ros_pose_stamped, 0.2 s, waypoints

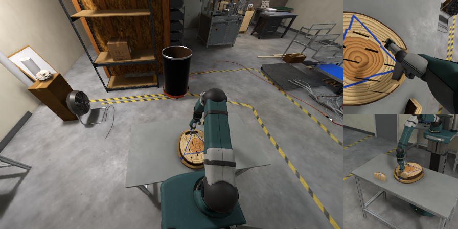R 553 -132 115, -26 -54 -80, 35 72 -60, 0, tips 100 65 61, 22 52 76, 5 52 79. Base. Camera 17 163 976, 65 -8 -76, -12 -99 0
pose: {position: {x: 0.5535, y: -0.1322, z: 0.1153}, orientation: {x: -0.213, y: -0.924, z: 0.309, w: 0.070}}
gripper: {position: 0.0000}
thumb: {thumb_x: 0.1005, thumb_y: 0.0648, thumb_z: 0.0611}
index: {index_x: 0.0223, index_y: 0.0519, index_z: 0.0763}
middle: {middle_x: 0.0050, middle_y: 0.0521, middle_z: 0.0795}
base: {forward: 0.0000, left: 0.0000, turn_left: 0.000}

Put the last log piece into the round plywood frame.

pose: {position: {x: 0.5400, y: -0.1645, z: 0.1131}, orientation: {x: -0.404, y: -0.858, z: 0.287, w: 0.134}}
thumb: {thumb_x: 0.1005, thumb_y: 0.0648, thumb_z: 0.0610}
middle: {middle_x: 0.0050, middle_y: 0.0520, middle_z: 0.0795}
